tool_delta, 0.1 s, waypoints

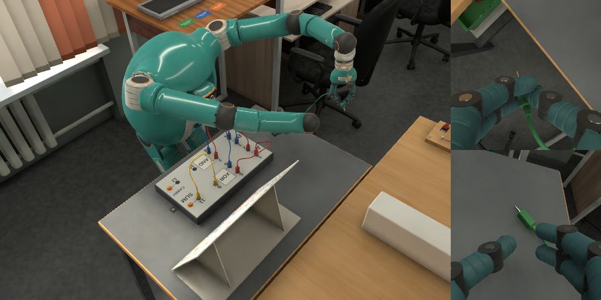R 154 1057 1180, -40 61 68, 64 -35 69, 17, tips 0 -18 145, 12 17 147, -12 16 146. L 388 923 1140, 9 99 -11, -99 9 -5, 0, tips 0 8 145, 12 1 143, -12 -12 147. Base. Camera 1109, -4 71 70, 100 5 0

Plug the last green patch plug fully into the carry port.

R500500500500499500501t500500500i500500500m500500500 L548488518513507452500t500490496i500502500m500517492 B500500500
